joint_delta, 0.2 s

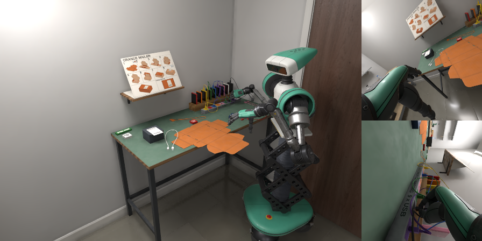R joints -6 25 73 87 81 -76 -124, 297 -699 906, 62 -53 -58, 73 67 16, 0, tips 10 43 122, 16 59 126, 6 45 63, -10 43 56, -22 42 51. L joints 7 48 45 132 85 -96 -6, 369 344 1128, 24 -14 -96, -84 46 -27, 96, tips 15 12 123, 21 -106 124, 4 -106 125, -13 -107 122, -28 -104 102. Torso joints 273. Base. Camera 599 1631 1763, 7 -91 -42, -100 -6 -4

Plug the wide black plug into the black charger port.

R501504498483497501494500t510530484i507464480m500500500r500500500l501499501 L502504496502500501505500 B500500500
